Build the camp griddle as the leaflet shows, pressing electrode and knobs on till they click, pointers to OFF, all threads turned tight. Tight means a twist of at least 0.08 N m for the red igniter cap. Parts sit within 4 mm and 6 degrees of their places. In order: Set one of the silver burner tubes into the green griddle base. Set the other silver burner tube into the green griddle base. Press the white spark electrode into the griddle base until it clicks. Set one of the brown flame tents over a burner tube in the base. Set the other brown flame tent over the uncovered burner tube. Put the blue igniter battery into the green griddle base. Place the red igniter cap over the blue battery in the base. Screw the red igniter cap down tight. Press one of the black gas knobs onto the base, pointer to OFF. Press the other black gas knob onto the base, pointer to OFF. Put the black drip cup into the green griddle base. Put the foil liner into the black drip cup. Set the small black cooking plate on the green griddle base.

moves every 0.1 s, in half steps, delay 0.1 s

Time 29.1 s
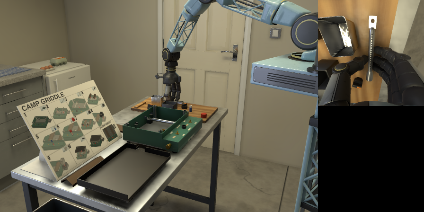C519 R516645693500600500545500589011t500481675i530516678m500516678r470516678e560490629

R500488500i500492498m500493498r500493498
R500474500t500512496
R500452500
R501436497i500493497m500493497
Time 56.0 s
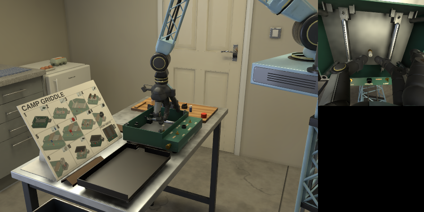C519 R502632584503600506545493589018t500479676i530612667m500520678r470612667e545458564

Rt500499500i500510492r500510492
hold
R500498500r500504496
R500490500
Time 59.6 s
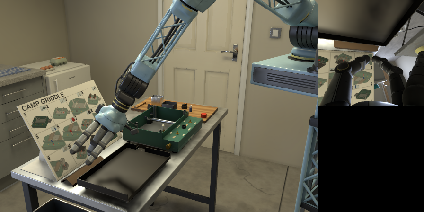C519 R439626492447584488488478403004t500486675i530625657m500513678r470624657e548478487

R484500477511478496500e490510506
R483502475511478496500e502524476
R481504472513474495500e512544446
R473506463517464490500e512566435
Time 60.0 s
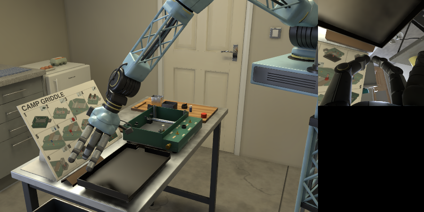C519 R435626487452587487504487401004t500486675i530625657m500513678r470624657e546480488

R466508451523454484500
R463512450523452479500
R466516455519454477500
R472514468512462481500
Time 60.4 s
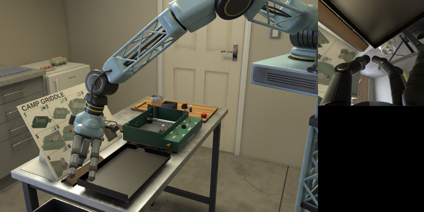C519 R428629477468594487535499407004t500485675i530625657m500513678r470624657e547497477

R482512481506476487500
R492506491503488493500
hold
hold
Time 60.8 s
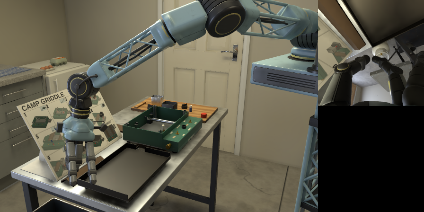C519 R425631473479597488550500414004t500485675i530625657m500513678r470624657e542509479

hold
R500500500
R502508499
R502520499
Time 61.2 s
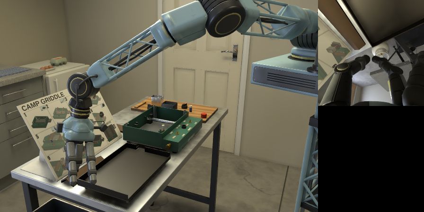C519 R425631473479597488550500413004t500485675i530625657m500513678r470624657e542509479

R502534499499500498500
R502542499
R503542501
R504534500
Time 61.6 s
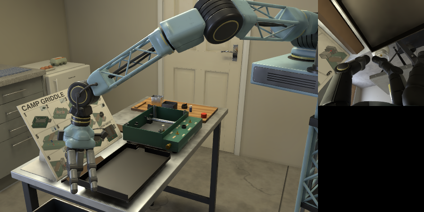C519 R425639472480597488550500413004t500485675i530625657m500513678r470624657e541514480

R507520500
R510510506
R515502510
R518500510
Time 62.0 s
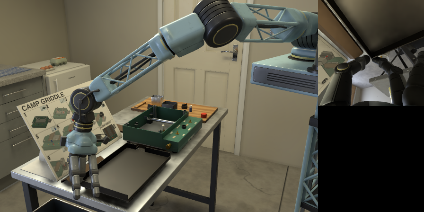C519 R427643473480597488550500413004t500485675i530625657m500513678r470624657e540516480

R521500511
R523500514
R527500519m500498499
R528500520m500497499
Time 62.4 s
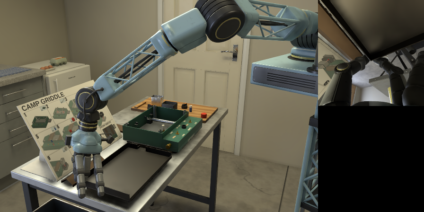C519 R430643474479597487550500413007t500485676i530625657m500515679r470624657e542512479

R527500519t500501500
R526500517m500496498
R523500514m500495498
R517500513
